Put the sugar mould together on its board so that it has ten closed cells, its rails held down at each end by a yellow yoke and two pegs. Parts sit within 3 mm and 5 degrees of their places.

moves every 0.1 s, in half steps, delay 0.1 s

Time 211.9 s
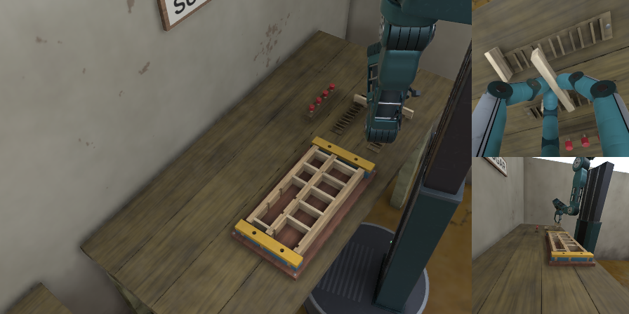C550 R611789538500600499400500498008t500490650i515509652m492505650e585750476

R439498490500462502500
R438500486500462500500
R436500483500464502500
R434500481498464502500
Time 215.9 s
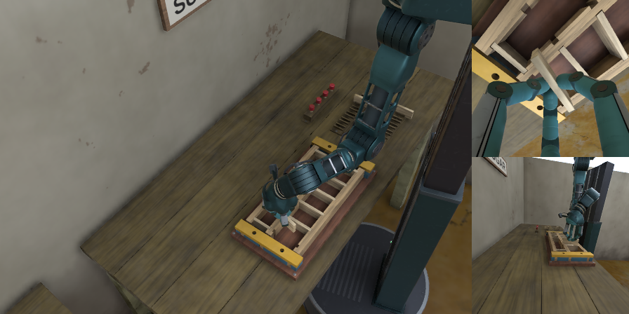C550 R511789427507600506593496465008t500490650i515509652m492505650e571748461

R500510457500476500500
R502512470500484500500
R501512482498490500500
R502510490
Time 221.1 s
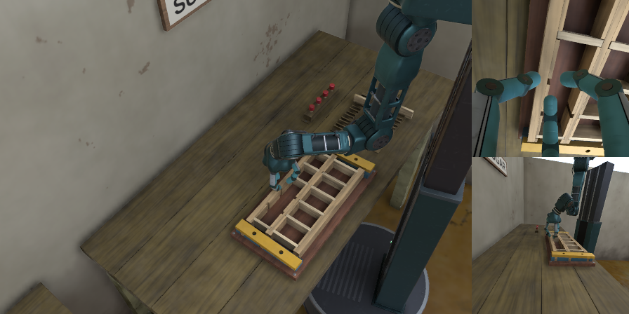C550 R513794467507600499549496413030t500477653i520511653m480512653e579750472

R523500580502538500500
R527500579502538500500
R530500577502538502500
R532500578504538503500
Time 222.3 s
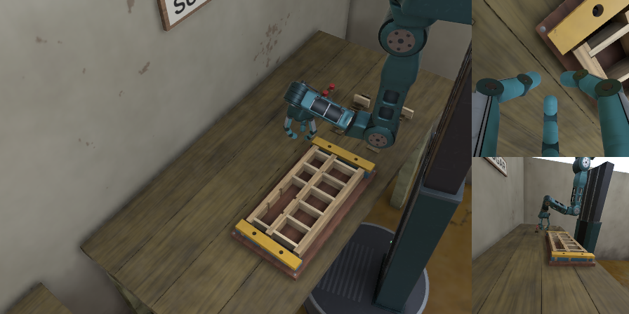C550 R535794517502600496467497406030t500477653i520511653m480512653e585750474

R551498565502538500500
R553500563502538500500
R555500564504538499500
R557500562504538499500
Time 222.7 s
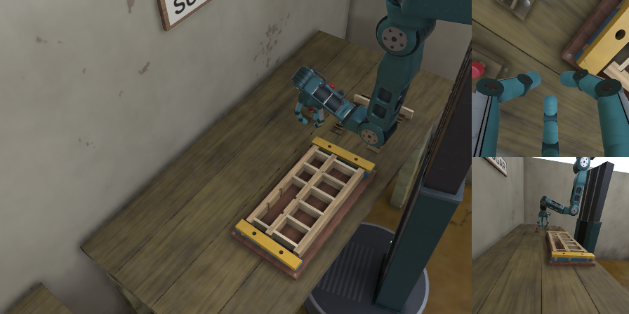C550 R546794531501600496441497419030t500477653i520511653m480512653e583750476

R558500558502538498500
R560500557502538498500
R561500555502538498500
R563500551502538498500
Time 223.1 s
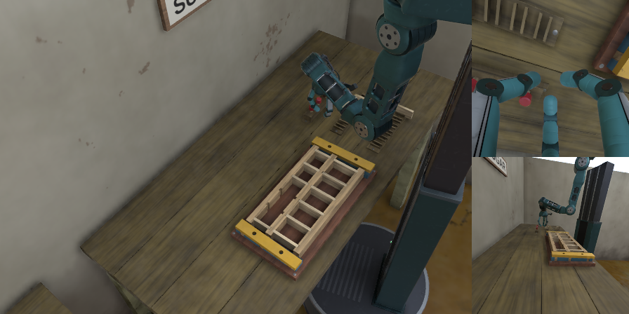C550 R558794544500600497421498439030t500477653i520511653m480512653e580749481

R564500549502538498500
R564500547502538498500
R565498543502538498500
R565500541502538498500
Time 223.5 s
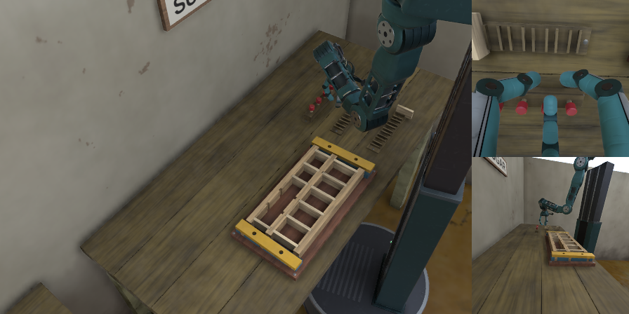C550 R572795555499600498407499464030t500477653i520511653m480512653e579748489

R566502539502538498500
R566504537500538498500
R565508533500536498500
R558514528502532498500
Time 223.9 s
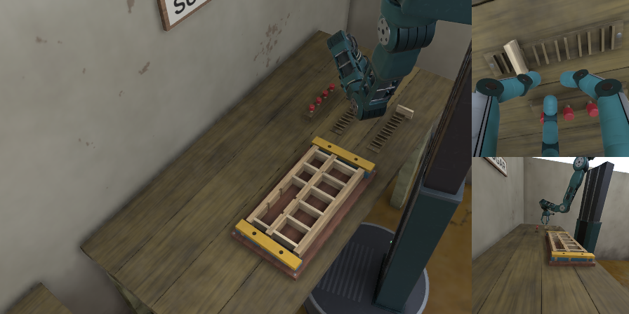C550 R586795564499600499400499491030t500477653i520511653m480512653e580746499

R549520522502528500500
R534522515500520500500
R519522508500512498500
R507516503
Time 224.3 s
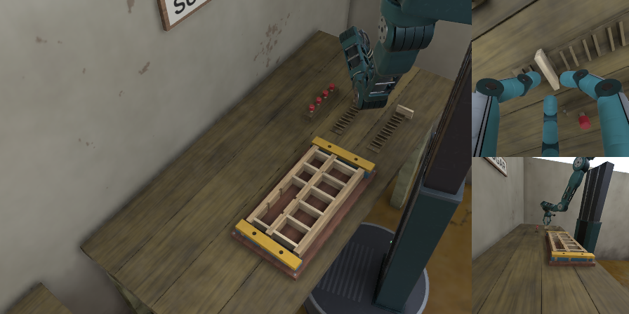C550 R597799569499600499401499512030t500477653i520511653m480512653e583744505

R502508500
hold
hold
R500506500
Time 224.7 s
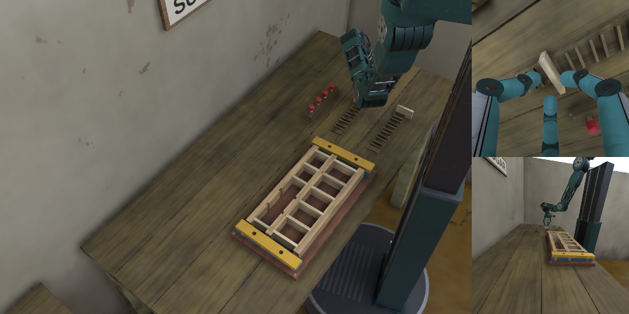C550 R598801569500600500401500514030t500477653i520511653m480512653e583743506

R498512500
R498520500
R500524500
R500520500
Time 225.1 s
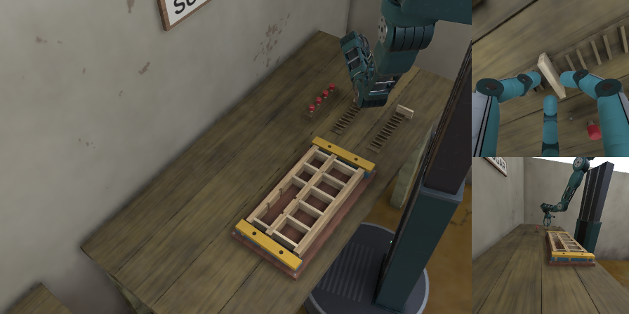C550 R597804569500600500401500514030t500477653i520511653m480512653e583743506

R500514500
hold
hold
hold
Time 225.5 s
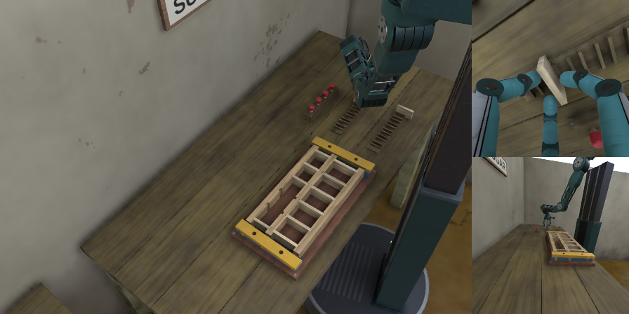C550 R598807570500600500401500514030t500477653i520511653m480512653e583743506

Rt500506500i495497500m505497500
hold
Rt500506500i495497500m505497500
Rt500502499i498499499m502499499
Rt500505498i494496497m507496497
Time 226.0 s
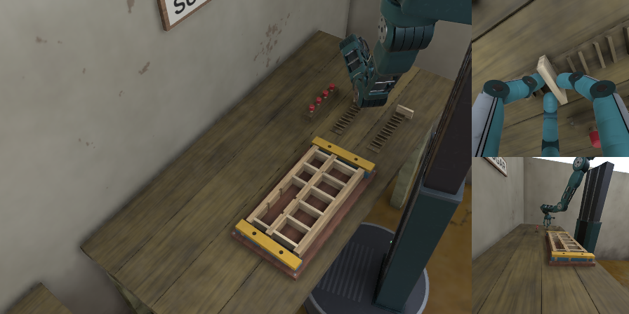C550 R597807570500600500401500514018t500484653i515509653m485509653e583743506

Rt500502500i498499500m503498500
Rt500502500i496498499m503498499
Rt500505498i492495496m505497497
Rt500507496i489493494m509495495
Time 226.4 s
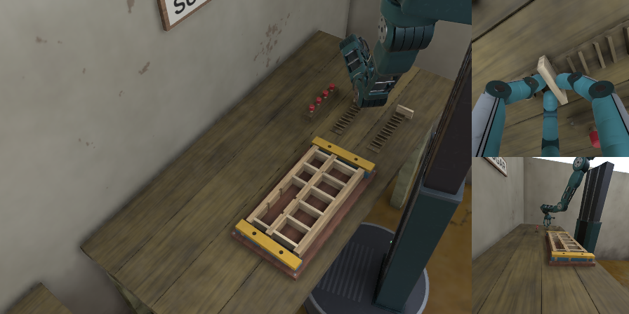C550 R598807570500600500401500514014t500485652i514508653m487507652e583743506

Rt500506497i491495495m507496496
R500494500t500505498i490494495m507496497
R500480500t500505498i489493494m507496496
R500462498
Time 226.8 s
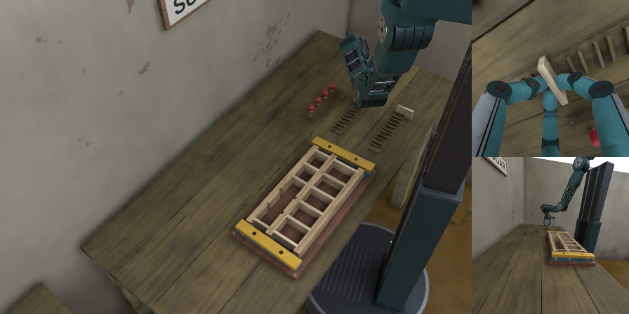C550 R597806570500600500401500514010t500488651i514508652m490506651e583743506

R500444498i490494495
R500442500m506497497
R500456500t500504498i491495495
R500476500i491495496m505497498
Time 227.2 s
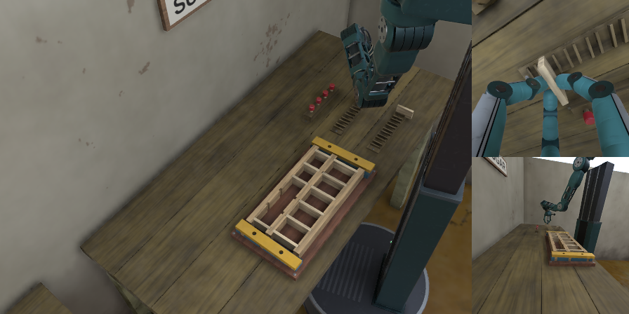C550 R598795569500600500401500514010t500488651i514508652m490506650e583743506

Rt500503499
Rm504498498
Ri491495496
Rt500502499i492496496m503498498
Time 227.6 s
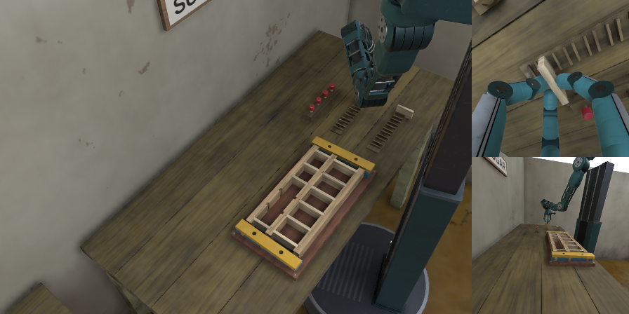C550 R598793569500600500401500514010t500489651i514508653m490506651e583743506

R496494497t500501499i494496497m501499499
R493484497500496500500
R479480492500488500500t500501500i495497498m501500500
R462480484500478500500i493496497m502499499
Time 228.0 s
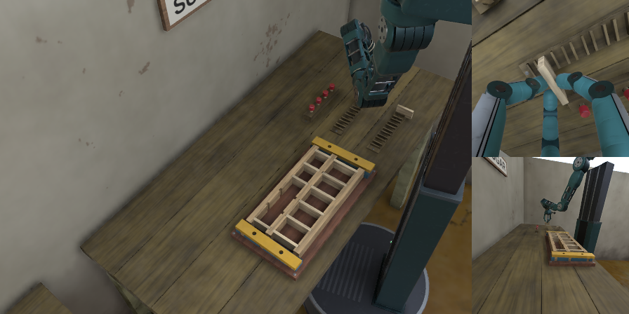C550 R596791569500600500401500512011t500488651i514508653m490506651e583743506

R451484478498470500500t500502499i492495496m504498498
R444490475498464502500i493496497m503498499
R441496470498462502500t500501499i494497497m502499499
R441498468500464500500m501499499
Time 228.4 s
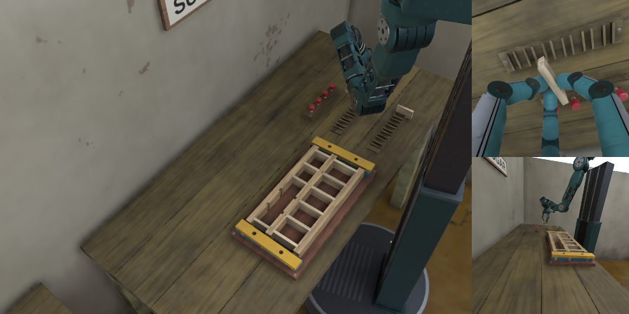C550 R586788564500600499401500489010t500488651i514508653m490506651e580745501

R441500468500464500500
R441500466500464502500
R442500464498464502500t500502499i492496496m503498498
R444500463498462500500t500503499i492495496m504498498
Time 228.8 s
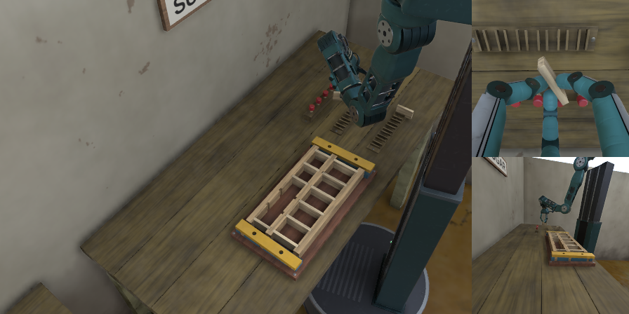C550 R573788557500600499407500462011t500488651i514508653m490506651e579748492

R444500463498462500500i491495496
R445500459500464502500m505497498
R445500457500464502500m504498498
R446500455498464502500i492495496
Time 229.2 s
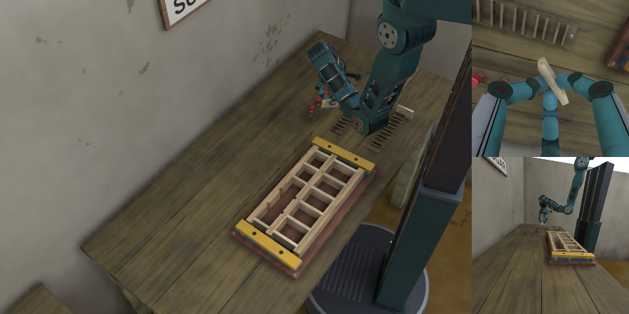C550 R561788548501600498421500438010t500488651i514508653m490506651e579749485

R448500455498464500500t500502499i493496496m502499499
R448500455498462500500t500501499i493496497
R448502451498462502500i494496497m501499499
R451500450498464502500
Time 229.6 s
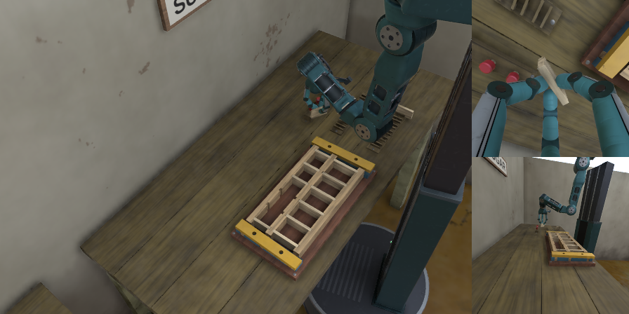C550 R550788538502600498441500419010t500488651i514508653m490506651e580749479

R453500448500464500500t500502499i493496496m503498498
R453500448500464500500t500503499i491495496m505497498
R453500446498464500500t500504498i490494495m505497497
R455500446498464502500m506497497
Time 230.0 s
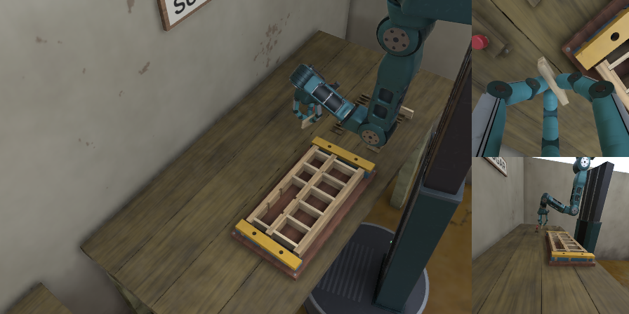C550 R539788527503600498465500406010t500488651i514508653m490506650e583750475

R458500445498462502500
R458500443498462500500t500503499m504497498
R460500443498464500500
R462500442498464500500
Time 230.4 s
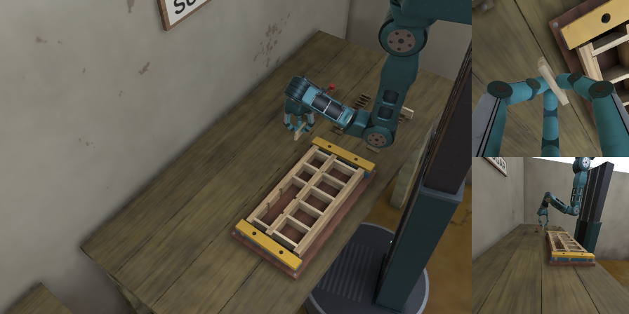C550 R530788515504600499492499400009t500489651i514508653m491505650e585750474

R462500442498464500500i491495496
R465500440500464500500t500502499i492495496m503498498
R465500440500464500500m503499499
R467500439498462500500t500501499i493496496m502499499
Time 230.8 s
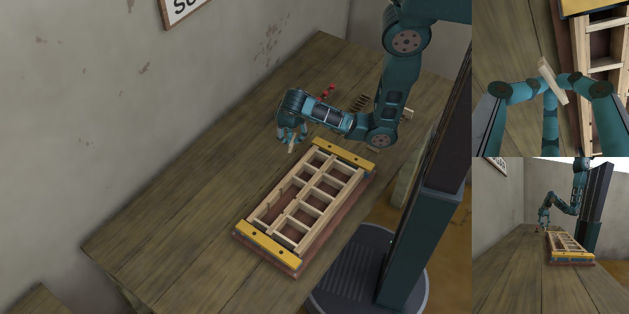C550 R523788502505600500519499402010t500489651i514508653m491505650e585750474

R469500439498462500500
R471500437498464500500t500501500i493496497
R473500438498464500500t500502499i492495496m503498498
R475500438498464500500t500504498i490494495m505497497
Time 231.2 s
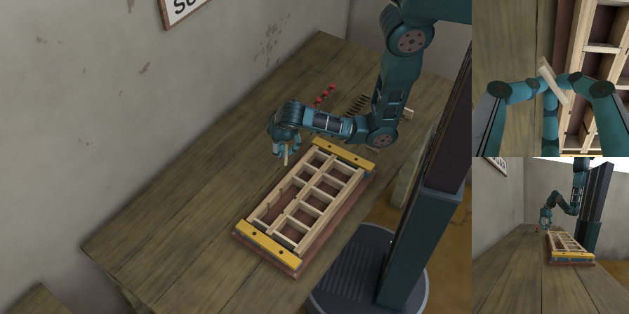C550 R516788489506600501546498411010t500488651i514508653m490506651e584750474

R477500439500464500500t500503499i491495496m504498498
R477500439500464500500
R480500437498462500500
R482500437498462500500
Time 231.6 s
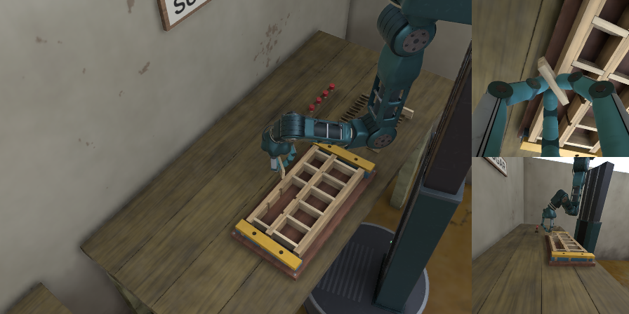C550 R511788475506600503568498427009t500489651i514508653m491505650e582750473

R484500438500464500500t500502499i492496496m502499499
R486500438500464500500t500501499
R486500438500464500500i494496497m501499500
R488502438500464498500
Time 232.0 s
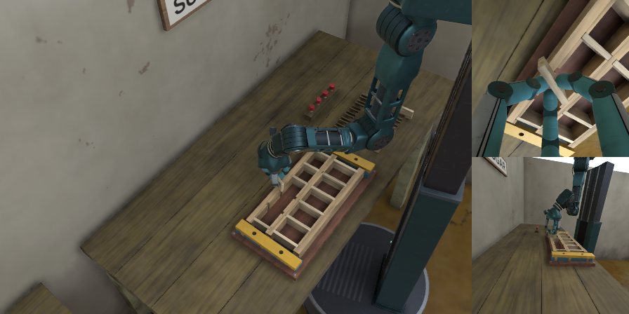C550 R508788462505600505585498448010t500489651i514508653m490506650e580750472

R491504441498464498500i493496497m502499499
R493506444498466500500
R495510452500470500500
R497512465500478500500
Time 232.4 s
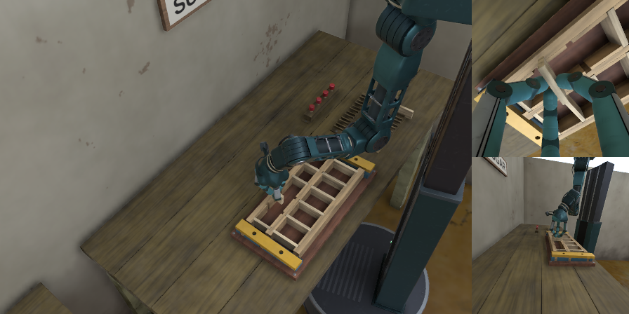C550 R506789449505600507596497472010t500488651i514508653m490506651e577749470

R497512475498484500500
R497512483498490500500m503498498
R500510492500494500500
hold
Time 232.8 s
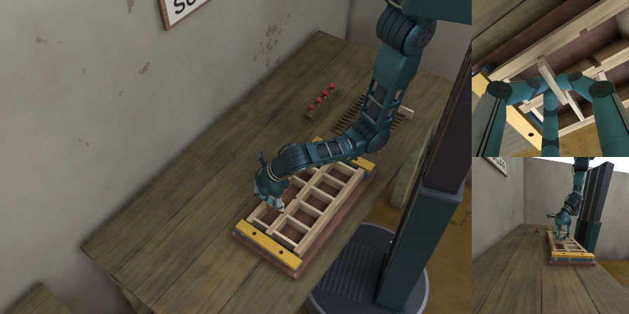C550 R506792444504600507598497482010t500488651i514508653m491505650e576749469

Rt500502499i492495496
hold
R500500500
R500502500
R498504500502500498500i491495496
R498506500503500496500
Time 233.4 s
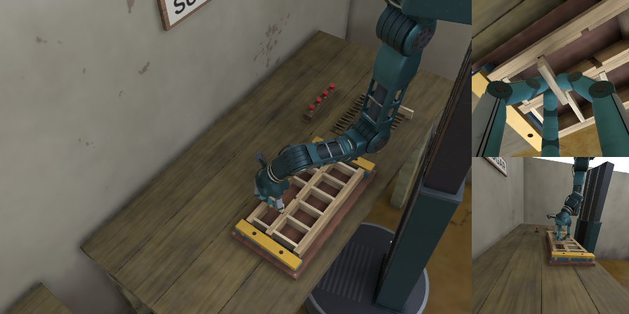C550 R506792444504600507599497483010t500489651i514508653m491505650e576749469

R500508500
R500510500
R500512500
R500510500
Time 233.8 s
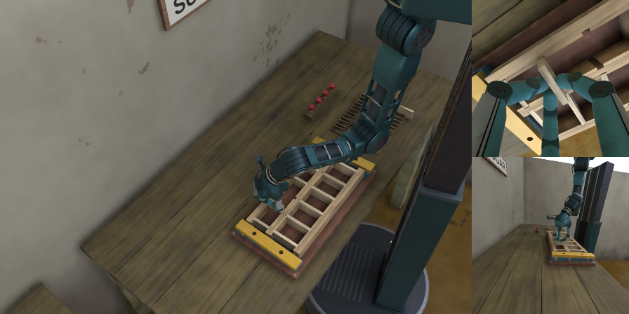C550 R505794444506599509598496483010t500489651i514508653m491505650e576749468

Ri492495496
R500502500
hold
hold
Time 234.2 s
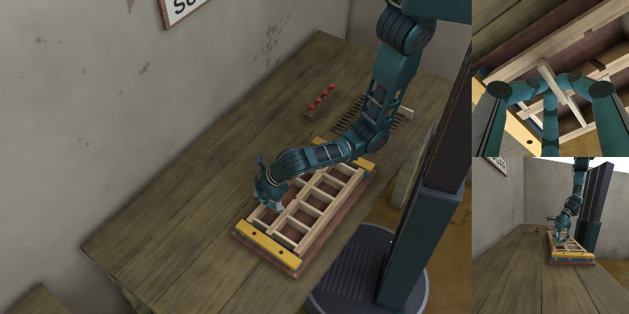C550 R505796444506599509598496483010t500488651i514508653m491505650e576749469

R500512500
R500524500500502500500
R500526500
R500522500
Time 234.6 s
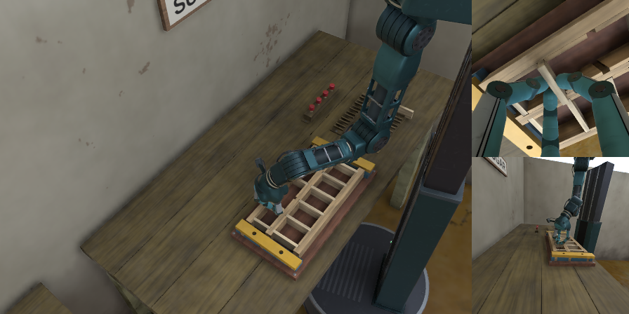C550 R505799444506599509598496482010t500488651i514508653m491505650e576749469

R500518500500500502500
R500514500
hold
hold
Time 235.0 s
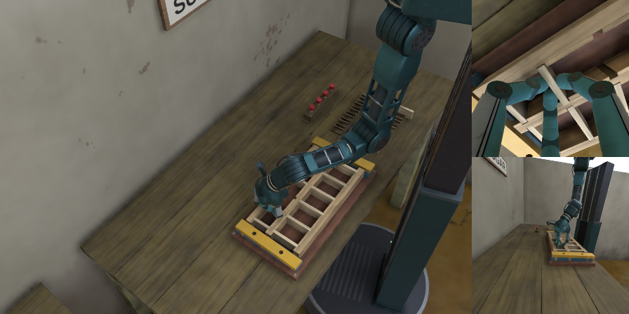C550 R505802444505600508598496482010t500488651i514508653m491505650e577749469

R500500500
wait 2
Rt500499500i495497497m500500499
Rt500493501i501500499m494503501
R500498500t500490501i505503499m491505502
Rt500490502i505503500m490506503
Rm491505502
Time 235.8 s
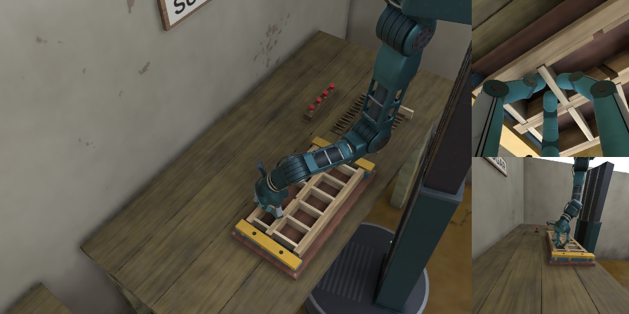C550 R505802444505600508598497482017t500483652i516509652m487507651e577749469

Rm491505502
Rt500495501m491505502
Rm490506503
R500498500t500494502
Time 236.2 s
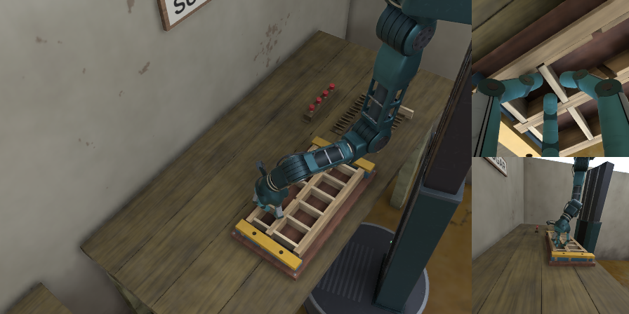C550 R505802444505600508598497482024t500480652i519511652m484509650e577749469

R500494500m489506504
R500484500t500494502m490506504
R500474500m490506504
R500470500
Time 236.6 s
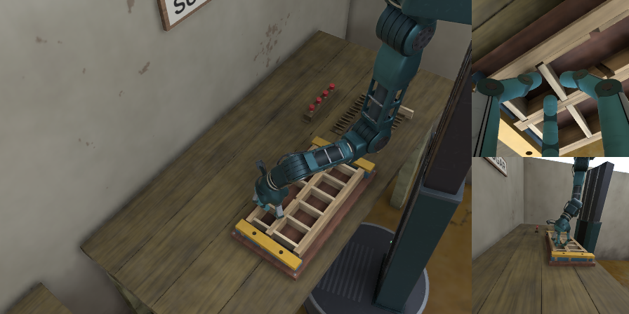C550 R506800444505600508598496482029t500477652i519511652m480512652e577749469

R500474500t500501500m502499500
R500484500t500503499m506496498
Rt500503499m507496498
hold
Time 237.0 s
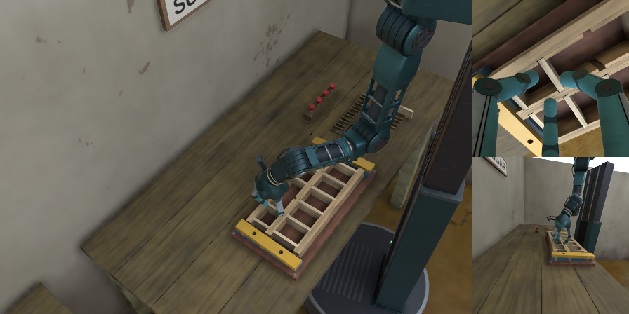C550 R506795444505600508598497482034t500475653i519511652m476514654e576749469

Rt500501500
B499500500
B490500500
B476500500
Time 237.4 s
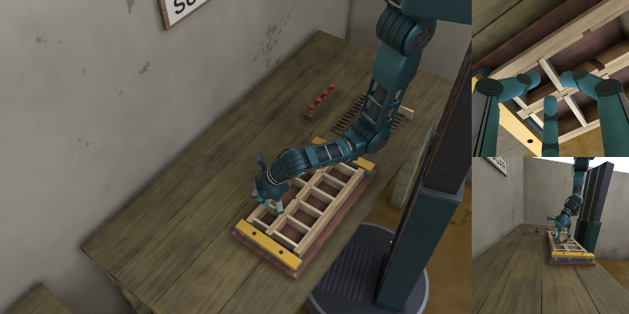C550 R506795444505600508598497482030t500477653i519511652m480512653e576749469

R505498497 B465500500
B465500501
B476500501
hold
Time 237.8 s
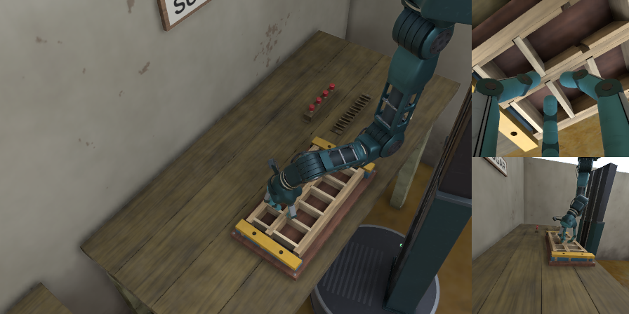C550 R517795439505600508598496482029t500477653i519511652m480512653e587749464

hold
hold
R491504504500500498500
hold
